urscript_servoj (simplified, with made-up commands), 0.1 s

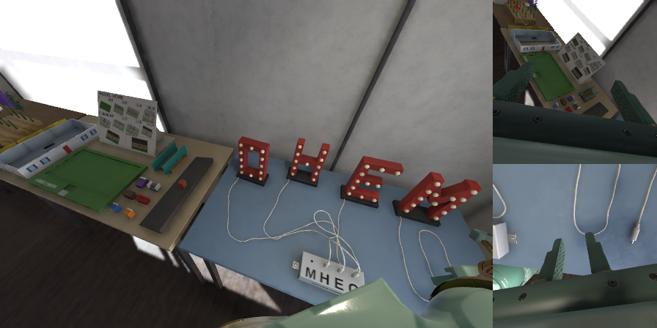R joints 15 113 -97 114 -38 -6 144, 72 -570 124, 16 -4 -99, -28 -96 0, 30. L joints -1 70 61 138 -143 103 15, 363 445 616, 95 10 -29, 18 -96 23, 110. Torso joints 466. Base. Head -17 44. Camera 108 -24 687, 68 -21 -70, -29 -96 0
right: servoj([0.2657, 1.9658, -1.7016, 1.9922, -0.6560, -0.1028, 2.5133])
right: rq_move(185)
left: servoj([-0.0237, 1.2204, 1.0566, 2.4150, -2.4975, 1.7968, 0.2600])
left: rq_move(0)
set_torso([0.466])
set_base([0.000, 0.000, 0.0000])
set_head([-0.2984, 0.7738])

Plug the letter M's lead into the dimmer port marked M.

right: servoj([0.1536, 1.9417, -1.5849, 1.8104, -0.6413, 0.1746, 2.4797])
left: servoj([-0.0237, 1.2212, 1.0557, 2.4149, -2.4979, 1.7964, 0.2610])
set_head([-0.2960, 0.7738])
